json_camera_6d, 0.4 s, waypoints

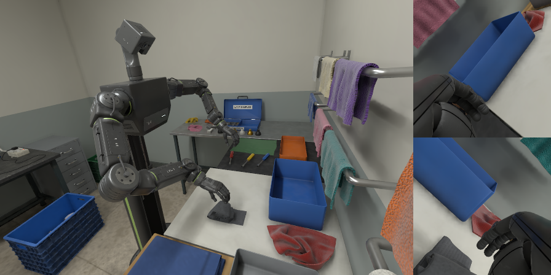R 63 265 820, 36 90 25, 87 -22 -45, 44, tips 12 11 105, 18 68 105, 3 68 105, -11 68 102, -23 70 92. L 146 43 1126, 22 94 26, -71 -3 70, 36, tips 13 -15 105, 18 -64 105, 4 -64 105, -11 -64 102, -23 -65 92. Base. Camera 1447, -9 -92 -38
{"right": {"position": [0.063, 0.265, 0.820], "rotation": [0.351, -0.380, 0.856, 0.865, -0.217, -0.452], "gripper": 0.044, "thumb": [0.012, 0.011, 0.105], "index": [0.018, 0.068, 0.105], "middle": [0.003, 0.068, 0.105], "ring": [-0.011, 0.068, 0.102], "little": [-0.023, 0.070, 0.092]}, "left": {"position": [0.146, 0.043, 1.126], "rotation": [-0.668, 0.338, -0.663, -0.712, -0.029, 0.702], "gripper": 0.036, "thumb": [0.013, -0.015, 0.105], "index": [0.018, -0.064, 0.105], "middle": [0.004, -0.064, 0.105], "ring": [-0.011, -0.064, 0.102], "little": [-0.023, -0.065, 0.092]}, "base": [0.000, 0.000, 0.000]}

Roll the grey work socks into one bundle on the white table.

{"right": {"position": [0.032, 0.265, 0.833], "rotation": [0.378, -0.381, 0.844, 0.786, -0.349, -0.510], "gripper": 0.045, "thumb": [0.012, 0.010, 0.105], "index": [0.018, 0.068, 0.105], "middle": [0.003, 0.068, 0.105], "ring": [-0.011, 0.068, 0.103], "little": [-0.023, 0.070, 0.091]}, "left": {"position": [0.147, 0.043, 1.126], "rotation": [-0.668, 0.339, -0.663, -0.712, -0.029, 0.702], "gripper": 0.036, "thumb": [0.013, -0.014, 0.104], "index": [0.018, -0.064, 0.106], "middle": [0.003, -0.064, 0.105], "ring": [-0.011, -0.064, 0.102], "little": [-0.023, -0.066, 0.092]}, "base": [0.000, 0.000, 0.000]}
